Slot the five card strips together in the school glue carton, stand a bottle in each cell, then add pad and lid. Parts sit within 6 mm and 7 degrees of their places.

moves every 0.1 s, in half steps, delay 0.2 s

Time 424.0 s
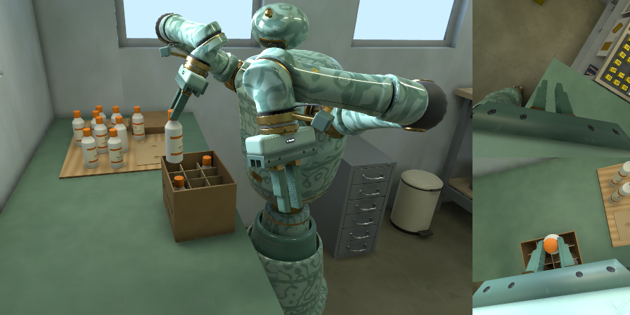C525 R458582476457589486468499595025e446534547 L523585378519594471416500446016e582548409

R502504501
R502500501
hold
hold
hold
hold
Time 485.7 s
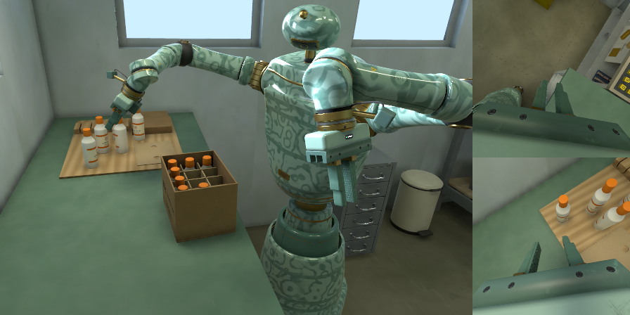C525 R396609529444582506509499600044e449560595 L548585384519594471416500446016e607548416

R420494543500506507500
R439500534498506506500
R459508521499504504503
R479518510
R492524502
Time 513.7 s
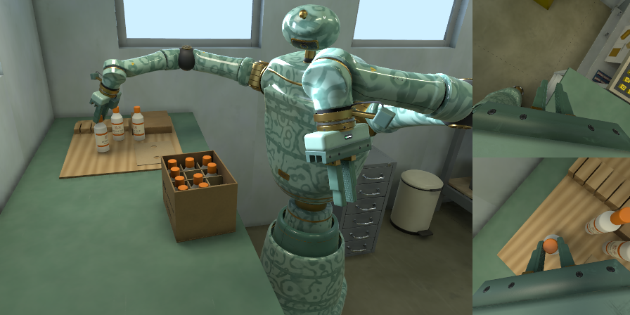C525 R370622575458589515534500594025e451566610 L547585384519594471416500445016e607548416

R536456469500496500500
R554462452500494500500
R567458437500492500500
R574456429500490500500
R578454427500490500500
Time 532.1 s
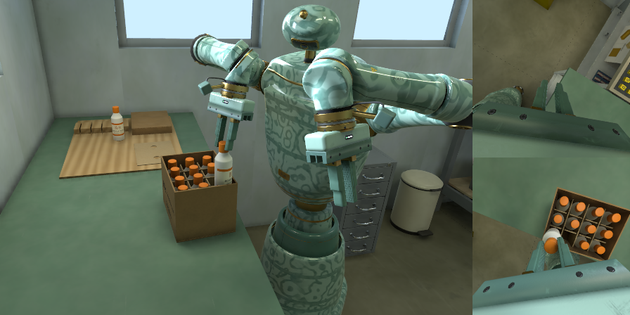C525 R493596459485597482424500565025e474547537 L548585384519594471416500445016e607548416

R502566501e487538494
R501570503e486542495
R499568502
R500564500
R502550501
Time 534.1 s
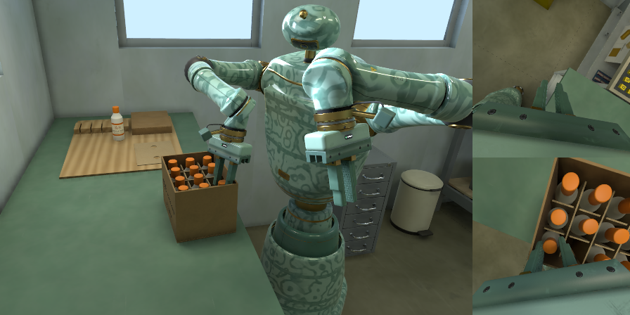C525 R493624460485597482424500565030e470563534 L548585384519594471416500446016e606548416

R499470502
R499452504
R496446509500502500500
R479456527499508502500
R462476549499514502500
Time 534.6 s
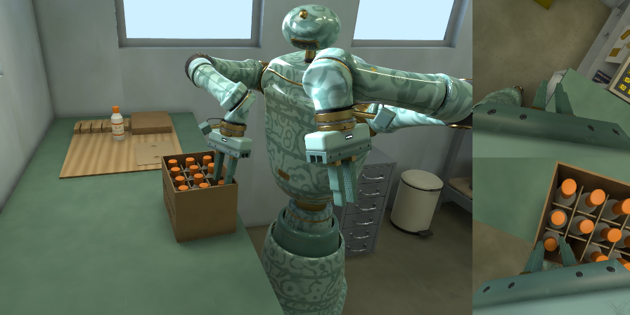C525 R492617460485597482424500565030e470558536 L548585384519594471416500445016e607548416

R443490570501518503500e454494561
R433496585501522503503
R428498592499526504500
R427498593499526504500
R426496595501526506500
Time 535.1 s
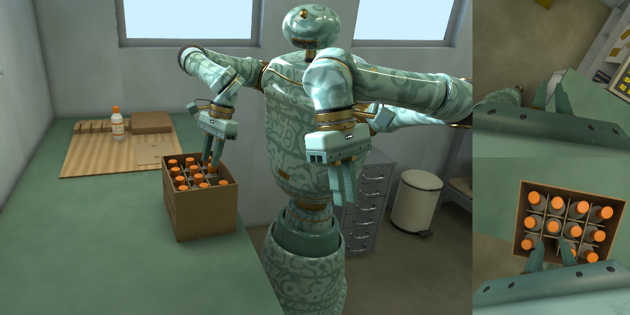C525 R481612473481597484433499574033e462555548 L548585384519594472416500446016e607548416

R425496597501526506500
R426498595501526506500
R426498595501528503503e480504590
R426496595501528503500e485506594
R425498597501528506500e492506591
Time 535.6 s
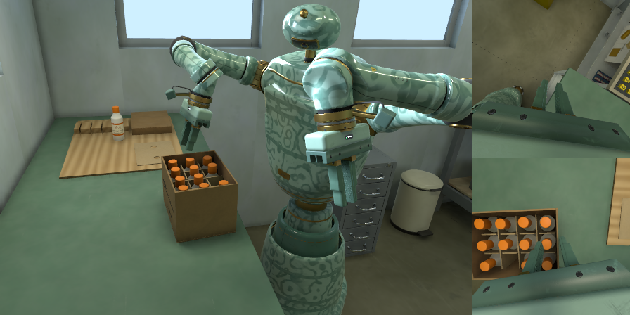C525 R460612500472595489453497588033e451553577 L548585384519594472416500445016e607548416

R425496597501526506500
R425496597501526506500
R426496595501526506500
R426498595501526506503
R426498595499526504500
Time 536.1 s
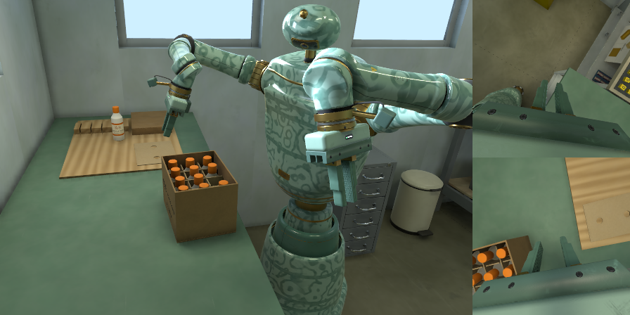C525 R443611522467594495474496596036e451554597 L548585384519594471416500445016e607548416

R425496597499528504503
R427496598501528506500
R428496596501526506500
R428498596501526506500
R425498597501526506500
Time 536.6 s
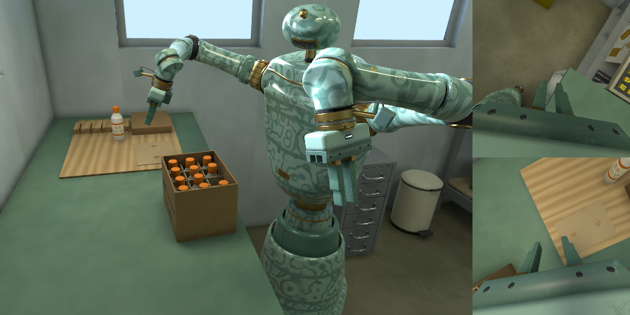C525 R424610546463593502497496600040e455558617 L548585385519594471416500445016e607548416

R426496595501528506500
R428496596501528506503
R428496596501526506500
R427496598501526506504
R427496598501526506500
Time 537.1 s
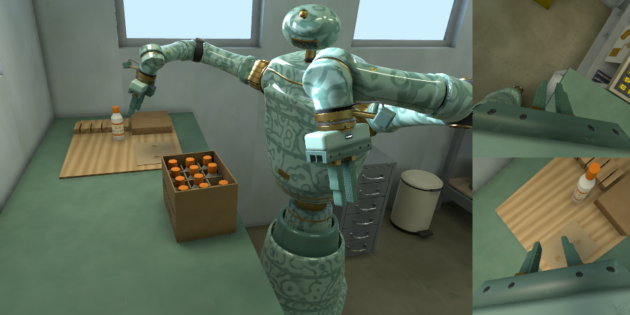C525 R403610573461591512523497597043e461563630 L548585384519594471416500445016e607548416

R428496596501526506500
R430496593500526507500
R434496588500524507500
R444500576499520504500
R458502559501516503500
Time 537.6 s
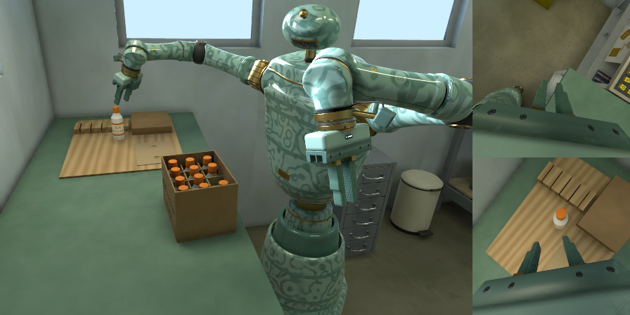C525 R386609595461590520543499590044e462564632 L548585384519594471416500446016e607548416

R473512537502510504500
R486520517
R496524507502502501500
R499520502
R500514500
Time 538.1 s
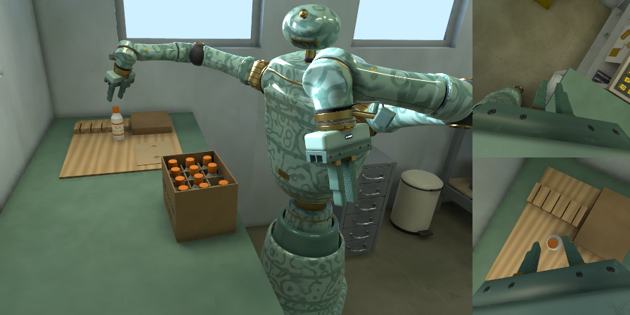C525 R376611608462589524553500585044e460566630 L548585384519594471416500445016e607548416

hold
R502502501
hold
hold
hold
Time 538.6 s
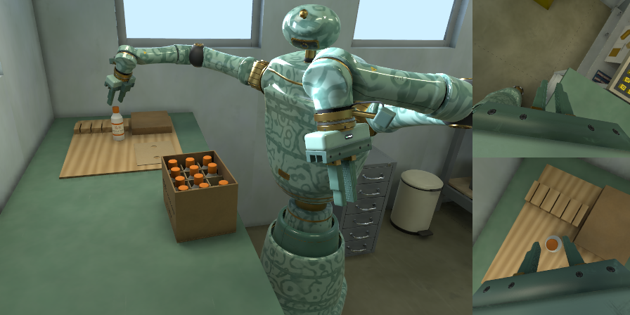C525 R376615608462589525554500584044e460567630 L548585384519594471416500445016e607548416

R500506500
R500518500498500499500
R500528500
R500532500
R500526500
R502520501
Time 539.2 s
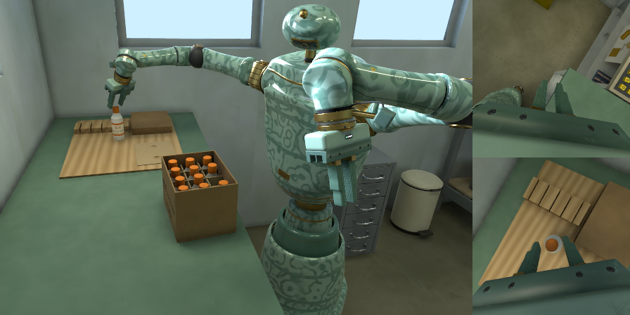C525 R376619608462589524554500584044e460568630 L548585384519594471416500446016e607548416

hold
hold
hold
R500500500500500500460
R500500500500500500460
R500498500500500500460
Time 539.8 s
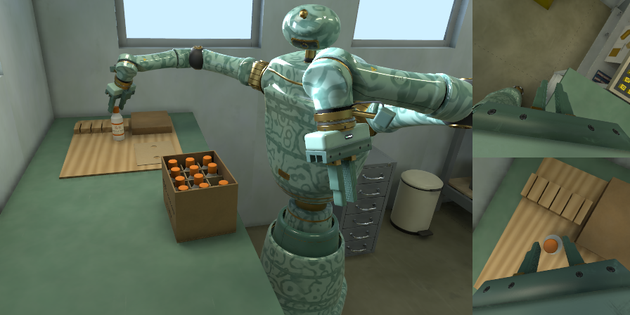C525 R376623608462589524554500584044e460570630 L548585384519594471416500445016e607548416

R503498499500500500490
R503498499499500502490
R502498501499500502490
hold
hold
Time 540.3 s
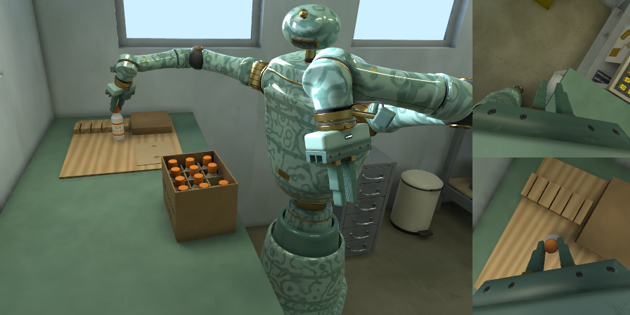C525 R376623608462589524554500584025e460570631 L548585384519594471416500445016e607548416

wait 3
R500486500
R500472500
R501452498
R506440494
R518446481500496500500
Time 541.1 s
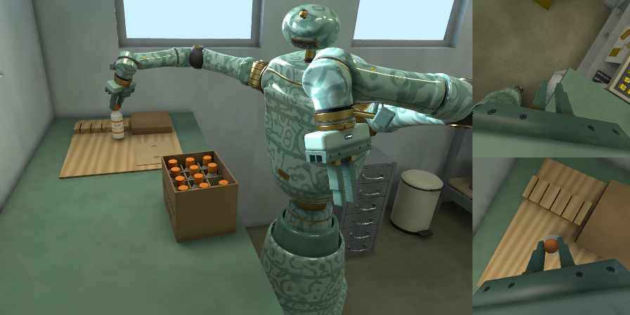C525 R376618608462589524554501584025e460568631 L548585385519594471416500445016e607548416

R532460464500492500500
R548468443500488500500
R559468427500486500500e508482506
R568466418501486498500
R569466416501484498500
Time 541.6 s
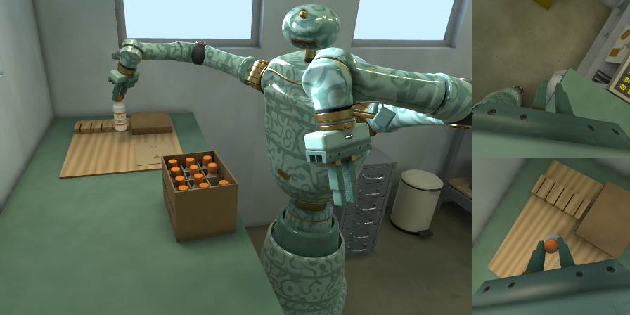C525 R383608599460589521548501588025e462565632 L548585385519594471416500445016e607548416

R570466414498484499500
R570466414498484499500
R570464414498484499500
R570466414500484500500
R570466414500482500500
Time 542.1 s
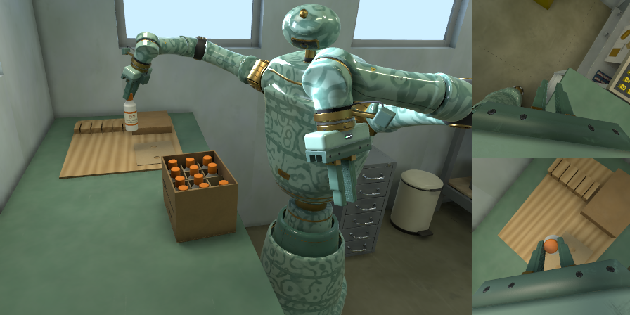C525 R403598575458589515534500594025e461559629 L548585385519594471416500445016e606548416

R573464414500482500500
R571464416498484499500
R573466414498484499500
R570466414500484500500
R570466414500484500500
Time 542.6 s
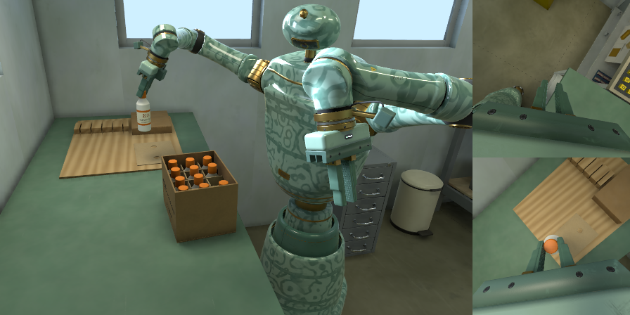C525 R419590555456589509521500598025e459552622 L548585385519594471416500445016e607548416

R571466413500482500500
R573466414498482499500
R573470414498482499500
R574476412498484499500
R574486412500484500500
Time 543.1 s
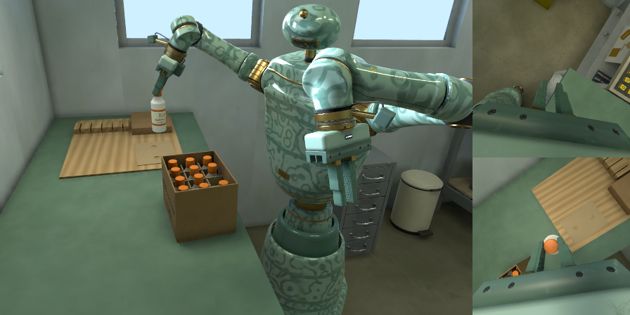C525 R439581531455589502505500600025e457541602 L548585384519594471416500445016e607548416

R575492411500482500500
R575496411498482499500
R574498412498482499500
R575500411500482500500
R576502409500482500500
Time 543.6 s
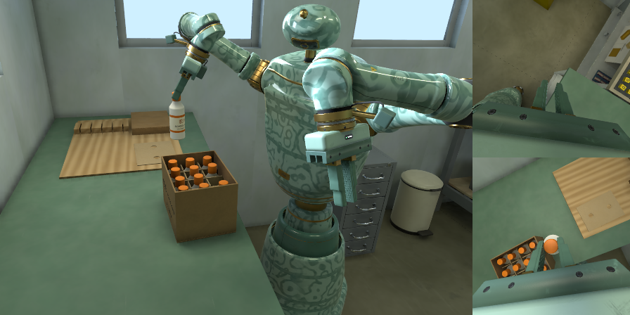C525 R458579508455589496490500599025e460535579 L548585384519594471416500445016e607548416

R575502411498482499500e527502410
R575502411498482499500e530506412
R573502414498482499500
R570500417497484501500
R560500429497486501500 L502500501
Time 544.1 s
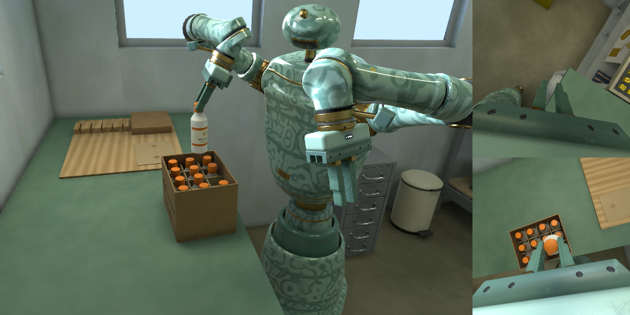C525 R477580485457590489475499597025e468534556 L548585384519594471416500446016e607548416

R548502443500488500500
R532508464500492500500
R518514481
R507516493498498499500
R502514497
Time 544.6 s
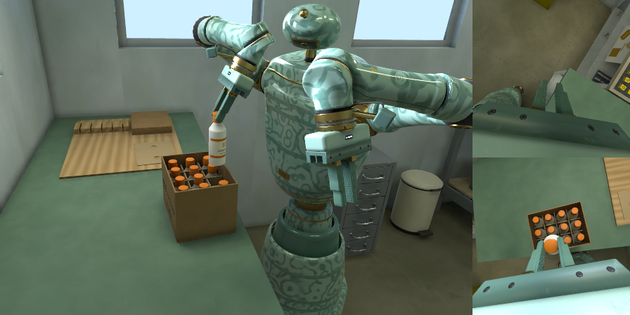C525 R488582472457589485467500594025e476535544 L548585384519594471416500446016e607548416

R500508500
R502504501
hold
hold
hold
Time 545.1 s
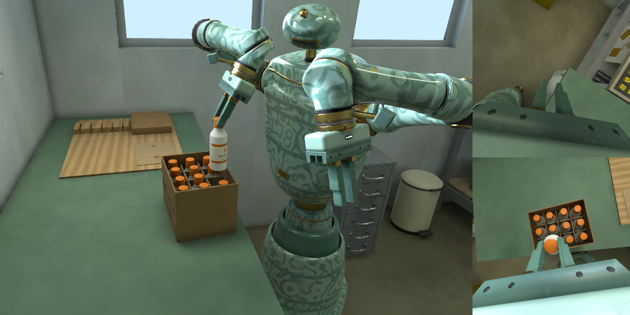C525 R488584472458589485466500594025e475536543 L548585384519594471416500445016e607548416

R498508499
R498518499
R498524499
R500526500e491522492
R502530501
R503532502
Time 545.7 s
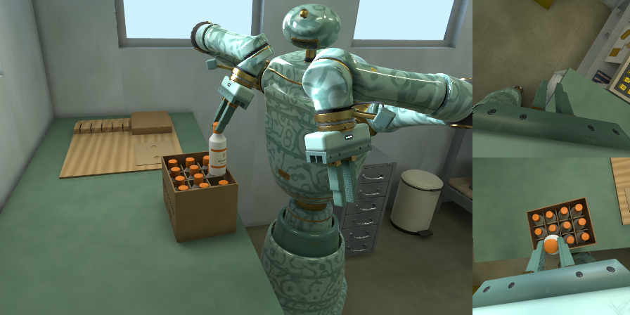C525 R487588472458590485466500594025e474538543 L548585384519594471416500445016e607548416

R502526501
R502522501
R502520501
R502524501
R502540501
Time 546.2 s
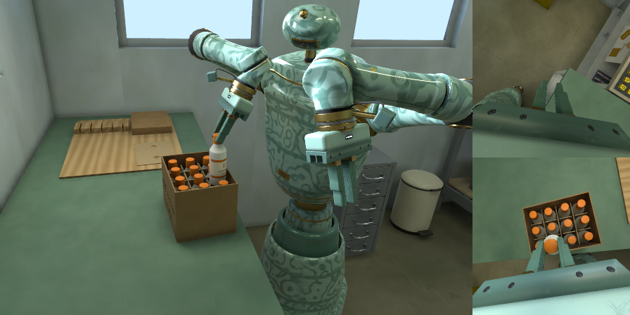C525 R488596472458590485466500594025e472543541 L548585384519594471416500445016e607548416

R499554502
R499564502
R501570503
R502570501e493546486
R502564501e491548489
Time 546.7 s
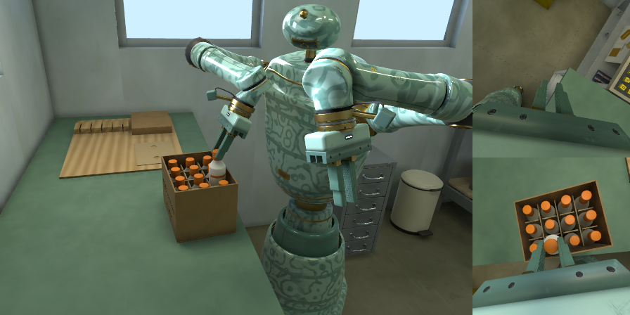C525 R488611472458590485466500594025e470552539 L548585384519594471416500446016e607548416

R502552501
R501538503
R500522500
R502514501
hold
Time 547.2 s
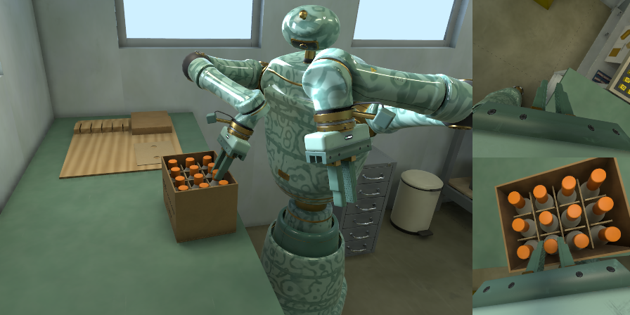C525 R488624472458590485466500594025e468561537 L548585384519594471416500445016e606548416

hold
hold
R500498500
hold
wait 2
R502500501499500502510
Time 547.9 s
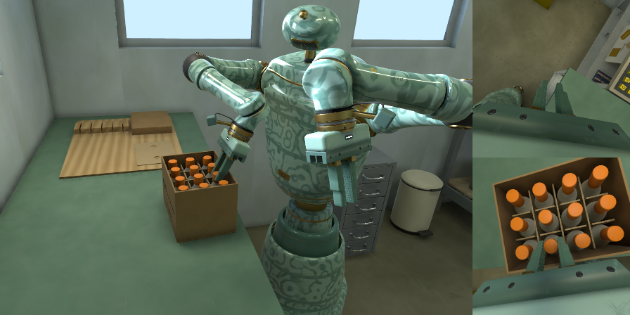C525 R488624472458590485466500594025e468561537 L548586384519594471416500445016e606548416

R502500501500500500504
R500498500500500500500
R499492502
R501484503
R501468503
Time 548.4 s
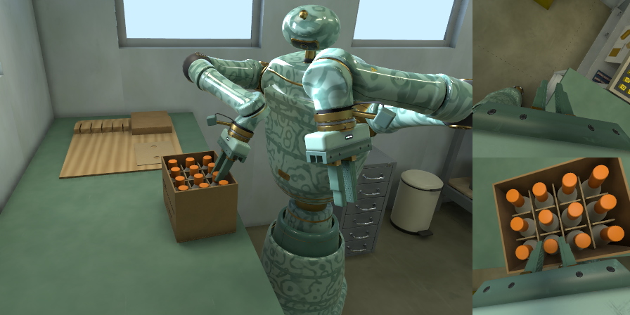C525 R488624471458589485466500594029e468561537 L548585384519594471416500445016e606548416

R502450501
R502442501
R502444501
R500458500
R500470500
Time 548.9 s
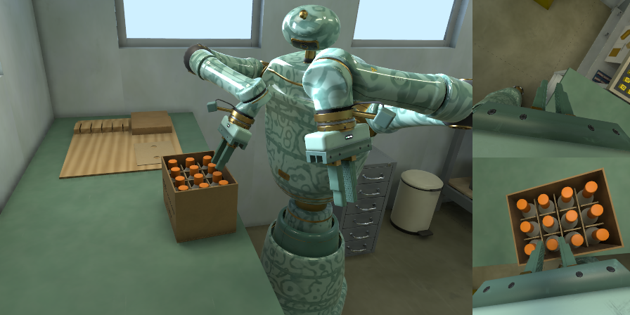C525 R488613472458589485466500594029e469555538 L548585384519594471416500445016e606548416

R499484502
hold
hold
R502500501
B502503493
B505509478
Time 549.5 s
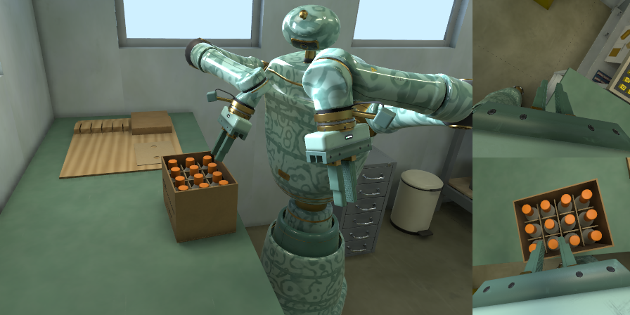C525 R488608472458589485466500594029e470550539 L548585384519594471416500445016e606548416

B510516460
B513521447
B514522443
B513521447
B510516460
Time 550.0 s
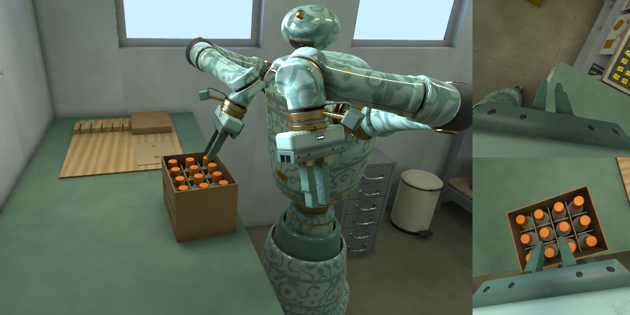C525 R480608474457589489476500597029e470550543 L531585381516594470411500454016e593548406

B505508479
hold
R503498502500500500500
R502498501
hold
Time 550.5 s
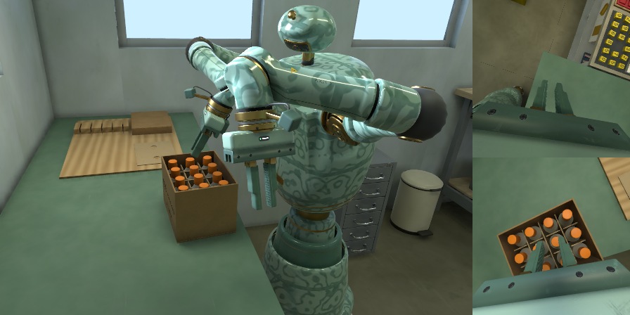C525 R472608478456589494487500599029e470550548 L512586380513594468406501465016e576548398

hold
hold
R498498506498504499503
R494498513498510499510
R488500525496520499500
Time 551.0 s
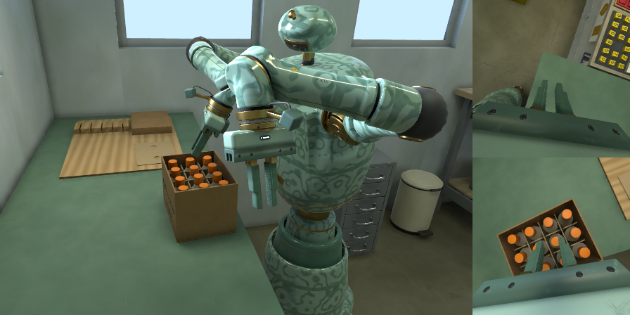C525 R472608478456590494487500599029e470550548 L512585380512594468406500465016e576548398

R483498537493528500509
R480498544491534499500
R478498548492536497509
R478498548492538497500
R478498548492538497509
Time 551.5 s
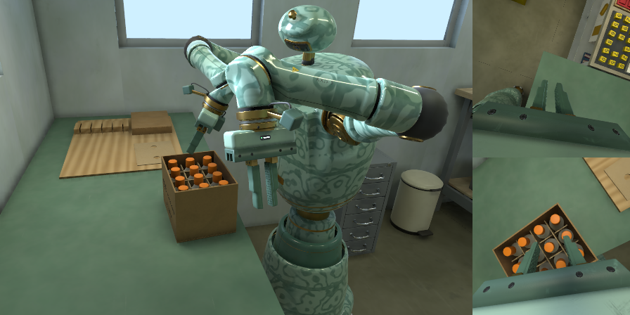C525 R469608485456590499507505600048e467550553 L512585380512594468406500465016e576548398

R476498549491538499500
R476498549491538499509
R476498549491538499500e486510539
R478498548492538497509e486512539
R478498548492538497500e488510540
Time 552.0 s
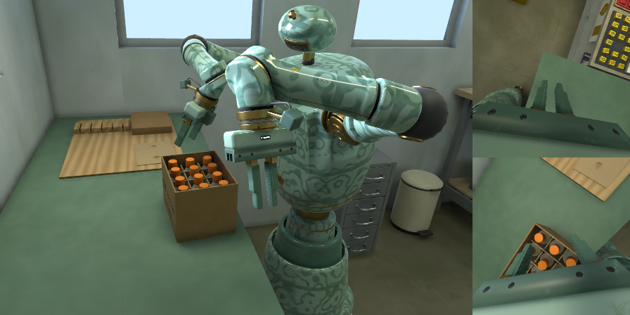C525 R462607499459591507543513589075e462551565 L512585380512594468406500465016e576548398

R478498548491538499504e490506539
R478500548491538499500e491508538
R478504548492538497505e491512538
R478508548492538497500e490520539
R478514548491538499500e491522542
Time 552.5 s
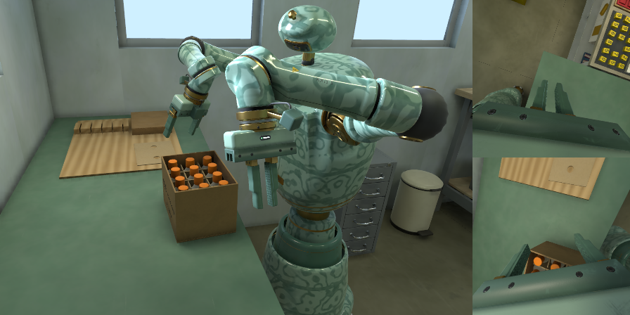C525 R456607510464592512569518570088e460553574 L512586380512594468406500465016e576549398

R478520548491538499500
R478524548492538497500
R479524546492538497500
R479526546491538499500
R478526548491538499500
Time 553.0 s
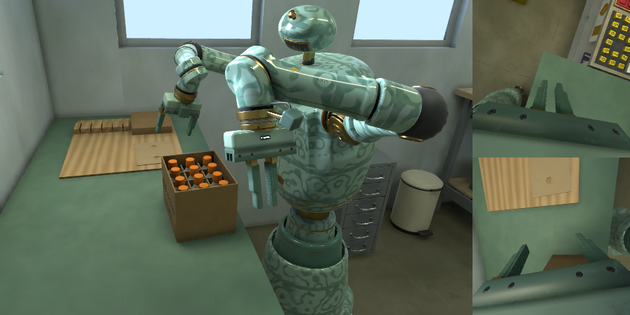C525 R449612524472594517590520538093e458561588 L512585380512594468406500465016e576548398

R478524548492538497500
R479524546492538497500
R479526546491538499500
R479526546491538499500
R479526546491538499500
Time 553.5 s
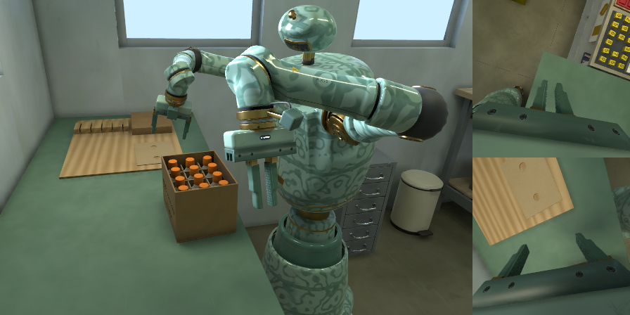C525 R444619534479596518598520506093e458567597 L512585380512594468406500465016e576548398

R479526546491538499500
R477524545491538499500
R477524545492538497500
R479526546492538497500
R479526546491538499500
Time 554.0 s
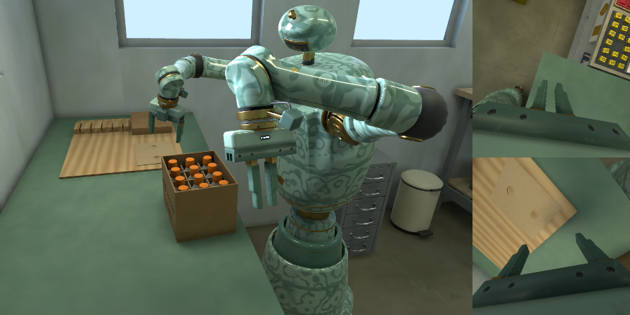C525 R438626546487598516594518471093e460574608 L512585380512594468406500465016e576548398

R477526545491538499500
R477524545491538499500
R477524545491536499500e518528534
R477524545491538499500
R477526545491538499500
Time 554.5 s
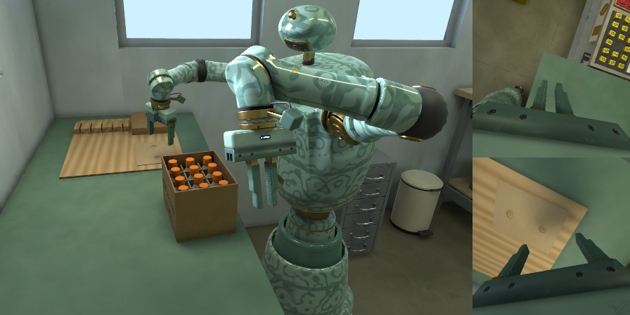C525 R432632558494599512578512439093e464580618 L512585380512594468406500465016e576548398

R477526545491538499500
R480526544492538497500
R479524541494536498500
R479522539493534500500
R482518534493528500500
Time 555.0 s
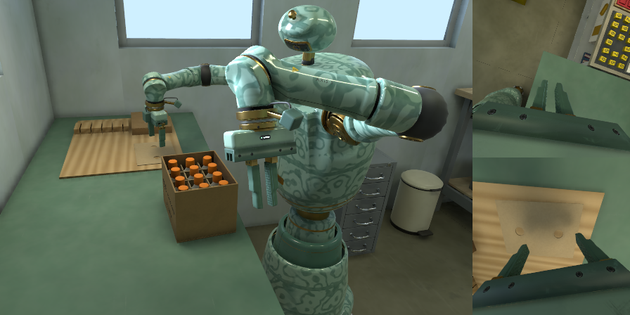C525 R426639569499600505553505415093e468586626 L512585380512594468406500465016e576548398

R488516525496522499500
R492520516497514501500
R497524508
R501522503
R500518500500500500500
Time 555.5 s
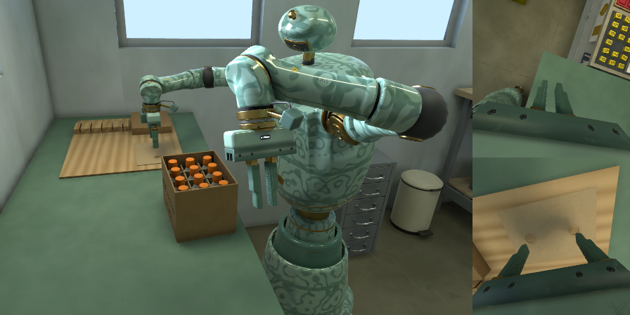C525 R421645577500600500531500405093e471590629 L512585380512594468406500465016e576548398

R500510500
hold
R502500501
hold
hold
hold
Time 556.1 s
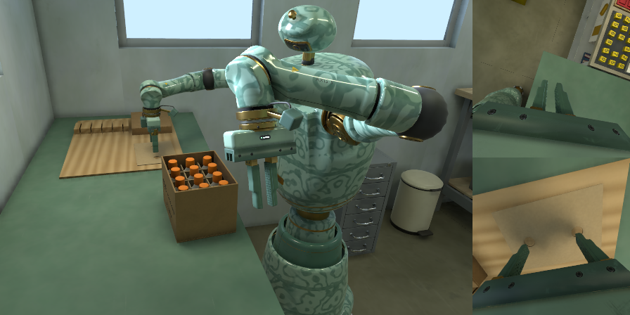C525 R421649577500600500531500405093e472591629 L512585380512594468406500465016e576548398

R503506499
R504512498498500499500
R505518496
R504518498
R504516498
R501510498
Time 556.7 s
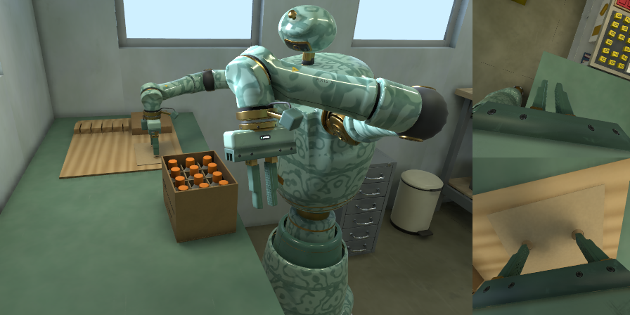C525 R422652577501600500531499405093e472592629 L512585380512594468406500465016e576548398

R500508500
R500506500
R502504501
R502504501
hold
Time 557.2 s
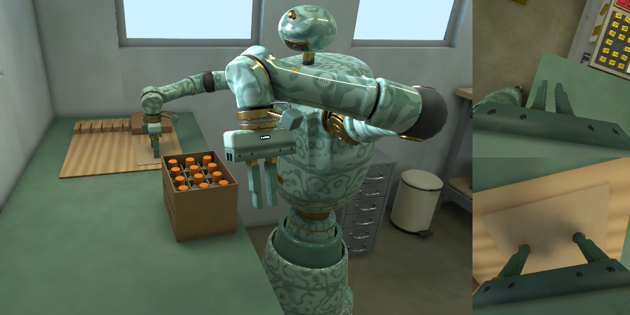C525 R422655576501600500531499405093e472593629 L512585380512594468406500465016e576548398

hold
R500500500500500500497
hold
R500500500498500499497
hold
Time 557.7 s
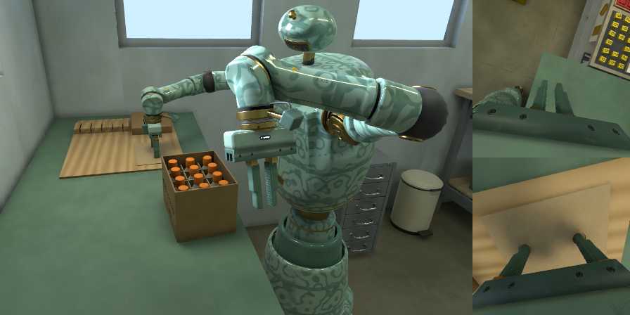C525 R422655577501600500531500405090e472593629 L512585380512594468406500465016e576548398

R502500501500500500497
hold
R500500500500500500497
hold
R500500500500500500497
